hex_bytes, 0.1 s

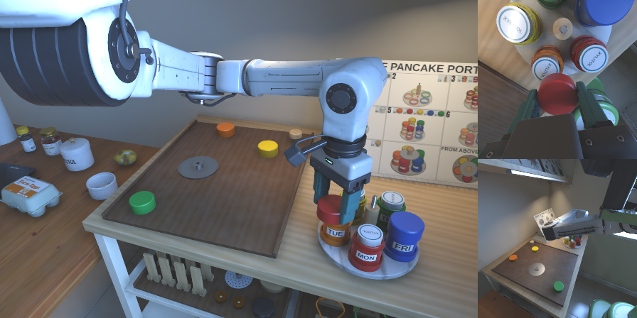R 155 413 474, -1 100 0, 50 0 -87, 57. Base. Camera 531, -3 54 84, 100 5 0

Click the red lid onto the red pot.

86A8B98088008008006FF800800800
